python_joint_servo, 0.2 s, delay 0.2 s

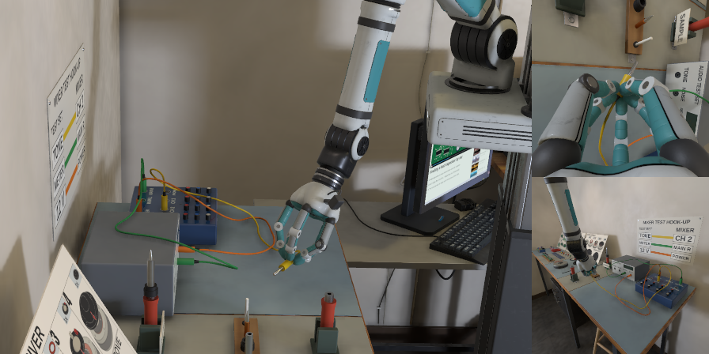R joints -50 44 122 -13 -24 97, 404 444 104, 32 51 -80, 84 -55 -2, 11, tips 0 -14 144, 10 -4 143, 7 10 143, -7 13 144, -12 -6 145. Torso joints 838. Camera 243 1944 853, 13 -92 -36, -99 -16 5
arm.servo_j([-0.870, 0.777, 2.126, -0.229, -0.415, 1.699])
arm.gripper.move(0.011)
arm.move_thumb(0.000, -0.014, 0.144)
arm.move_index(0.010, -0.004, 0.143)
arm.move_middle(0.007, 0.010, 0.143)
arm.move_ring(-0.007, 0.013, 0.144)
arm.move_little(-0.012, -0.006, 0.145)
torso.move(0.838)

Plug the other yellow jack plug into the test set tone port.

arm.servo_j([-0.966, 0.826, 2.022, 0.469, -0.403, 1.309])
arm.gripper.move(0.007)
arm.move_index(0.009, -0.003, 0.142)
arm.move_middle(0.007, 0.009, 0.143)
arm.move_ring(-0.006, 0.009, 0.142)
arm.move_little(-0.010, -0.003, 0.142)
